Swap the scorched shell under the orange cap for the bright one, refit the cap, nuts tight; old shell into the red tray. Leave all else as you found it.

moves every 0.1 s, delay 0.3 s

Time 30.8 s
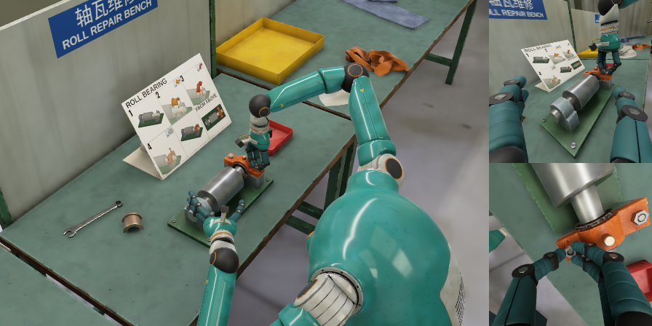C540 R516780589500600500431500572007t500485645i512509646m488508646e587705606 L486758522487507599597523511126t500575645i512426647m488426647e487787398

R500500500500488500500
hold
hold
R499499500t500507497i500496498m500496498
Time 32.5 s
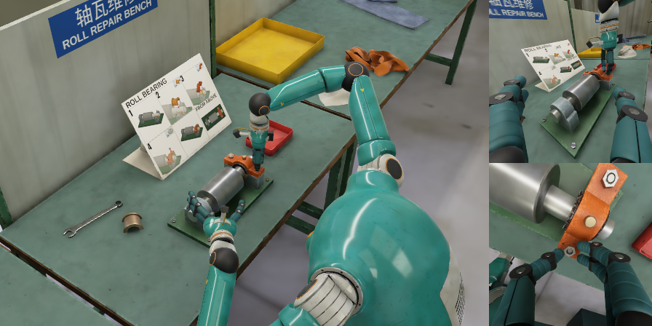C540 R516779589500600501527499596019t500481646i512518647m488517647e587704605 L486758522487507599597523511126t500575645i512426647m488426647e487787398

R500500500500558500500
R500500500500558501500e500498499
R500500500500557501500
R501500500500557500500
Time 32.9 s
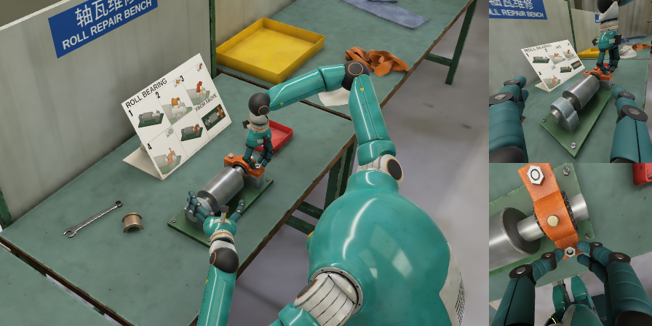C540 R516779589500600500591500542019t500481646i512518647m488517647e587702604 L486758522487507599597523511126t500575645i512426647m488426647e487787398

R500500500500557500500
R499500500500558500500e499497498
R500501500500558500500
R500502500500555500500
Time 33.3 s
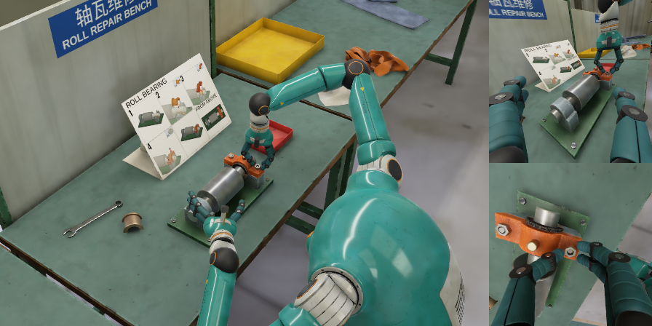C540 R516779589500600500591500459019t500481646i512518647m488517647e587700603 L486758522487507599597523511126t500575645i512426647m488426647e487787398

R500503500500545501500
R500503500500531500500
R500502500500516500500
hold
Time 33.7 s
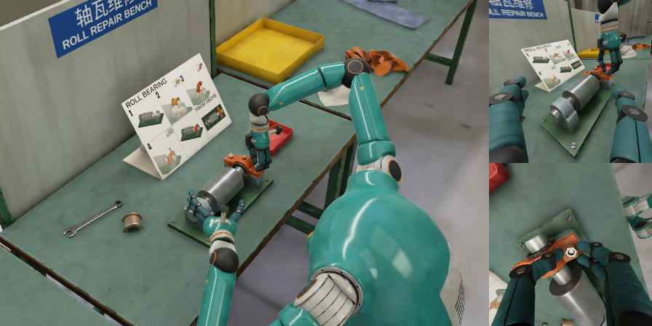C540 R516779589500600500536500407019t500481646i512518647m488517647e586699602 L486758522487507599597523511126t500575645i512426647m488426647e487787398

hold
Rt500504500i500495500m500496500
Rt500505500m500495500
Rt500505500i500494500m500495500
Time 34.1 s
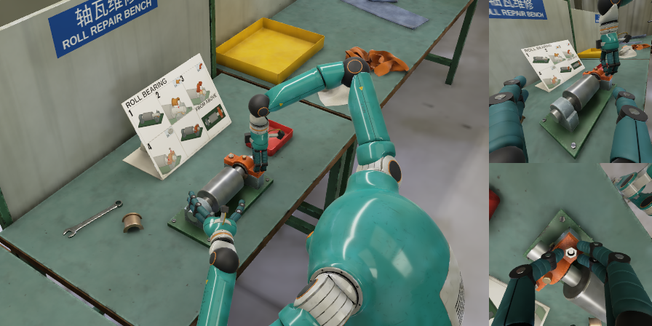C540 R516780589500600500522500403019t500482646i512518647m488517647e586698601 L486758522487507599597523511126t500575645i512426647m488426647e487787398

Rt500501500i500494500m500495500
Ri500494500m500499500
Rt500503499i500499499m500498499
Rt500507497i500498498m500496498
R500501500500499500500t500510496i500496497m500494497
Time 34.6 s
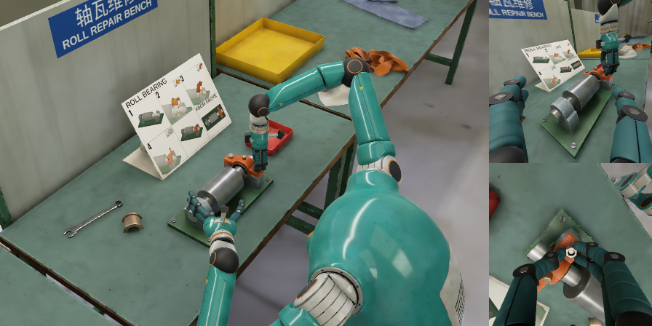C540 R516780589500600500523500403010t500484646i512511647m488513647e586698601 L486758522487507599597523511126t500575645i512426647m488426647e487787398

R500500500500492500500t500508497i500496498m500495498
R500500500500482500500
R500500500500465500500i500496499
R501500500500451499500e501507505
R501500500500445499500
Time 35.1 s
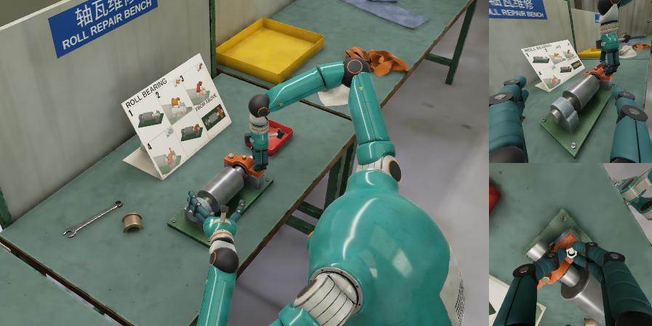C540 R516780589500600500535500406008t500486645i512511646m488512646e586698602 L486758522487507599597523511126t500575645i512426647m488426647e487787398

R501500500500444499500t500508497i500495498m500495498
R501500500500444500500t500509497i500494498m500494498
R501500500500443500500
R501500500500443500500e502507504
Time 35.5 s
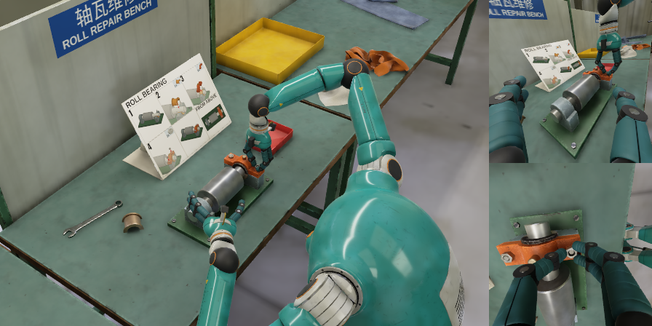C540 R516780589500600500590500457008t500486645i512511646m488512646e586701603 L486758522487507599597523511126t500575645i512426647m488426647e487787398

R501500501500443499500
R501500501500444499500
R501500501501444500500
R501500501501444500500
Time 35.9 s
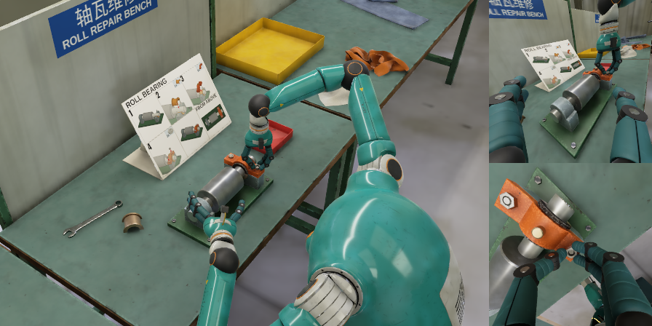C540 R516780589500600500592500539007t500486646i512510646m488511646e587703604 L486758522487507599597523511126t500575645i512426647m488426647e487787398

R501500502500443500500
R500500502500443499500e501506503
R500500502500444500500
R500500502500444500500
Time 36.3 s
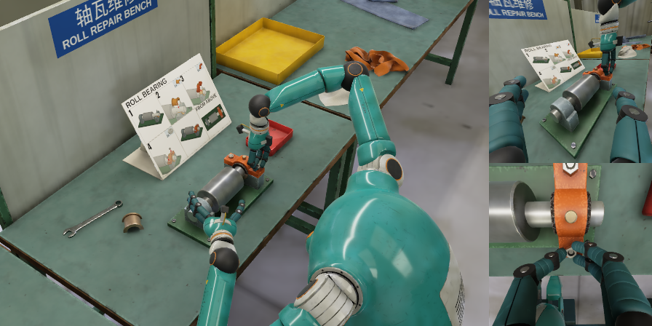C540 R516780588500600500532500595007t500486646i512510646m488511646e587704605 L486758522487507599597523511126t500575645i512426647m488426647e487787398

R500500502501443500500
R500500502501444500500
R500500502500448500500
R499500501500467500500
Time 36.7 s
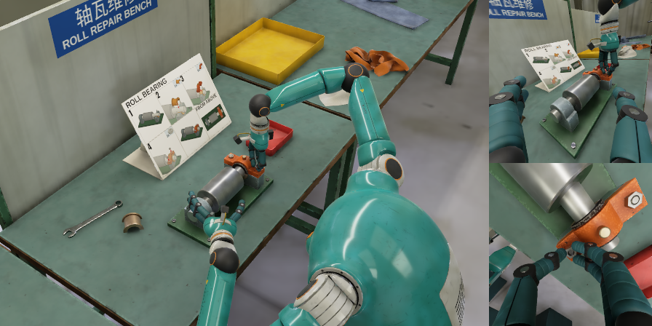C540 R516780588500600500451500587007t500486646i512510646m488511646e587705606 L486758522487507599597523511126t500575645i512426647m488426647e487787398

R499500501500488500500i500496498m500496499
hold
hold
R499500501501500500500t500507497i500496499m500497499
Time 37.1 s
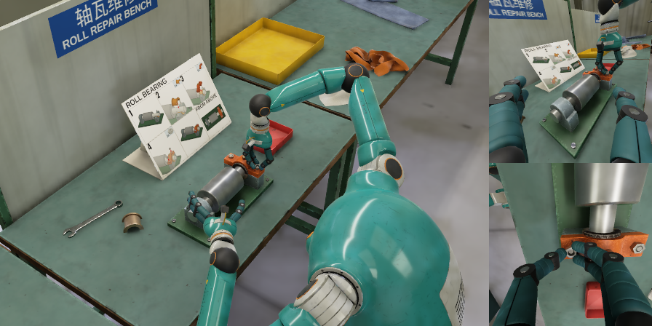C540 R517780588500600500415500553007t500486646i512510646m488511646e588706606 L486758522487507599597523511126t500575645i512426647m488426647e487787398

R499499501501501500500t500502499i500499499m500499499
R498490502500508500500t500499500i500501500m500501500
R496482503500518500500t500498500i500502500m500502500e501499500
R494483504500533501500t500497500i500504500m500504500
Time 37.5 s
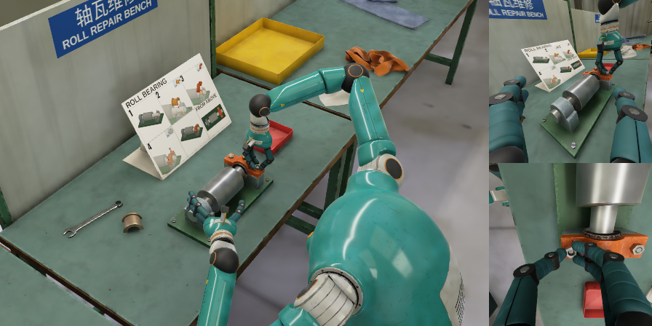C540 R517780588500600500415500553008t500485646i512510647m488511646e587706606 L486758522487507599597523511126t500575645i512426647m488426647e487787398

R493490505500545500500t500496500i500507500m500506500
R491495505500550500500m500505500
R491497505500552500500
R491498506500553500500
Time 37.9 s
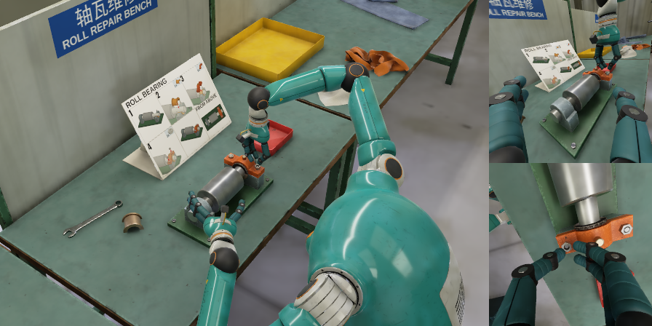C540 R514773590500600500446500584014t500482646i512514646m488514646e587704605 L486758522487507599597523511126t500575645i512426647m488426647e487787398

R492498506500552501500m500501500e493497497
R492499506500552501500e493498497
R491499506500552500500e492497496
R491499505500552500500
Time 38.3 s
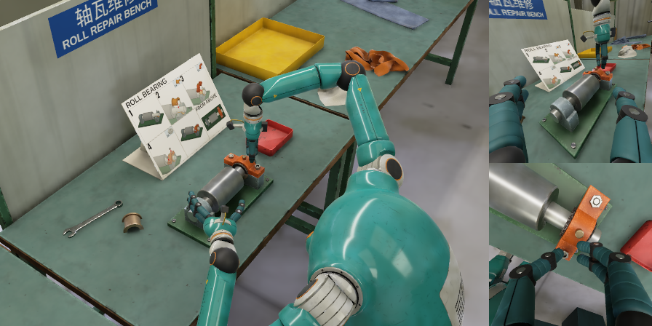C540 R510772593500600500521500598019t500481646i512518646m488517646e583702603 L486758522487507599597523511126t500575645i512426647m488426647e487787398

R491499505500553500500
R492500506500552500500
R492500506501552500500
R491500505501552500500
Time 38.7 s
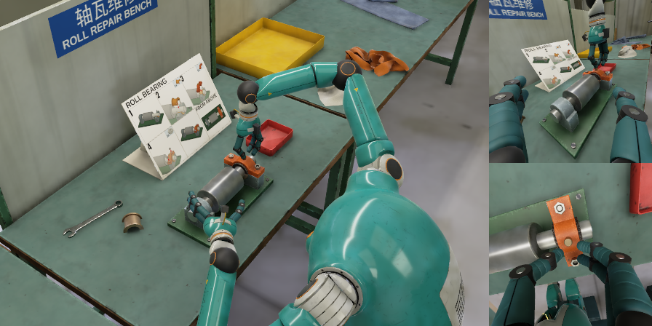C540 R507772595500600500584500554019t500481646i512518646m488518646e580700601 L486758522487507599597523511126t500575645i512426647m488426647e487787398

R491500505500552501500e491496494
R492500506500553501500e493501498
R492500506500553500500e492503499
R491500506500552500500e491504499
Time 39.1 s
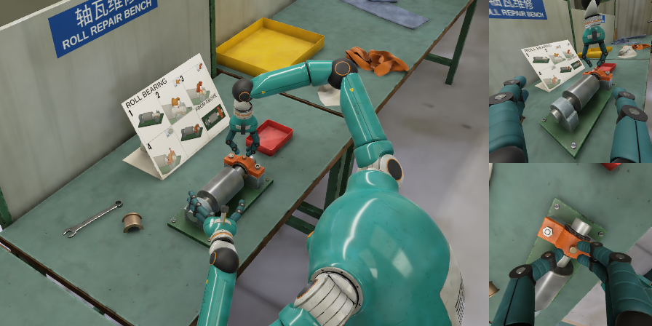C540 R503772598500600500598500480019t500481646i512518646m488518646e576697597 L486758522487507599597523511126t500575645i512426647m488426647e487787398

R491500505500552500500e492503498
R492500505500552500500e493505500
R492500506500552500500e493505500
R491500506500553501500e493505500
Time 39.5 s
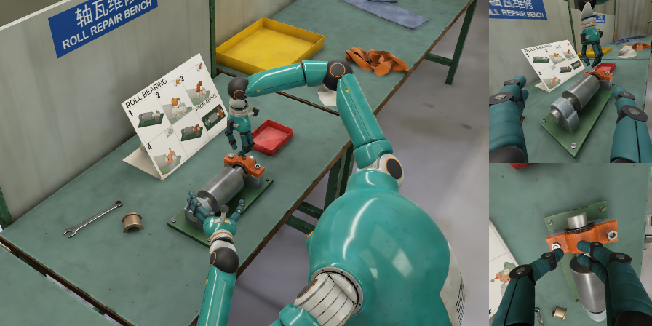C540 R499772600500600500555500417019t500481646i512518646m488518646e572699597 L486758522487507599597523511126t500575645i512426647m488426647e487787398

R491500505500552500500e492504498
R492500505500548500500e493505499
R494500505500541500500e494503499
R496500503500525500500e497500498
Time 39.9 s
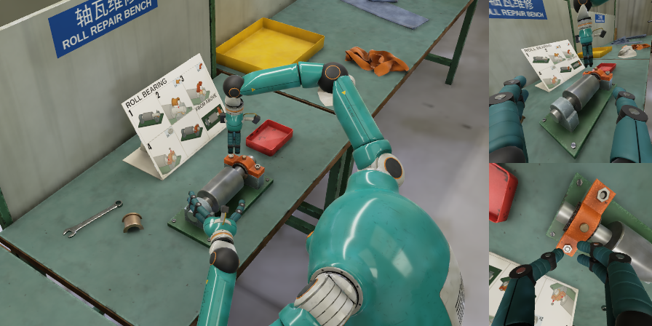C540 R495772603500600500481500402019t500481646i512518646m488518646e569701597 L486758522487507599597523511126t500575645i512426647m488426647e487787398

R498500501500509500500e499500499
hold
hold
hold
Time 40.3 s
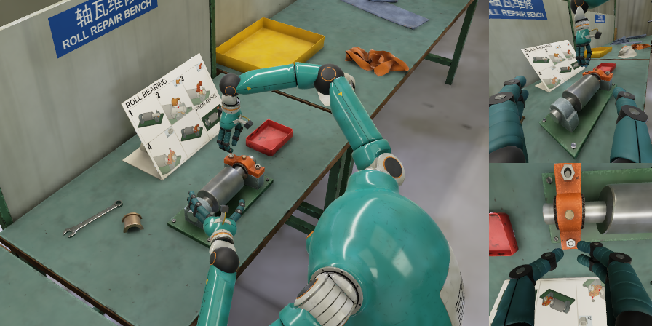C540 R494772604500600499445500417019t500481646i512518646m488518646e567702596 L486758522487507599597523511126t500575645i512426647m488426647e487787398

R500511499
R501522499
R501523500
R500517500
R500509500
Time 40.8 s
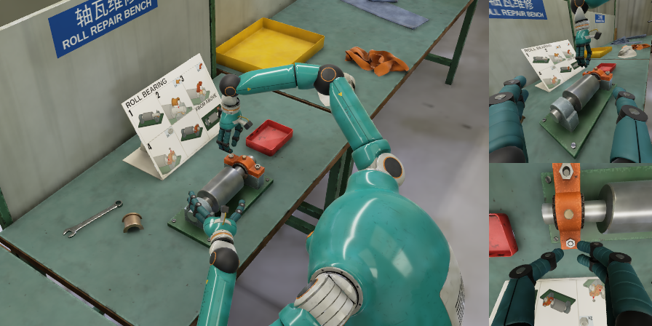C540 R494775604500600499445500417019t500481646i512518646m488518646e566703597 L486758522487507599597523511126t500575645i512426647m488426647e487787398

hold
hold
R500501500t500506500i500496501m500496501
hold
